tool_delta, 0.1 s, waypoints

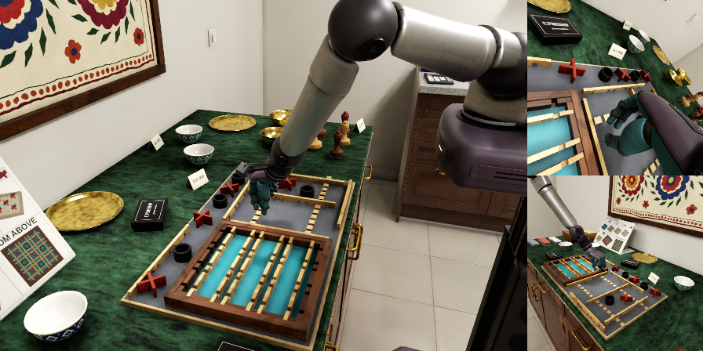R -9 558 905, 0 100 0, -44 0 90, 14, tips 15 32 125, 24 61 125, 6 61 125, -10 40 66, -22 39 59. Base. Camera 643, 0 46 89, 100 1 0

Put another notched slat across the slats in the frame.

R444535500500500540501t500500500i500500500m500501500r500500500l500501500 B500500500
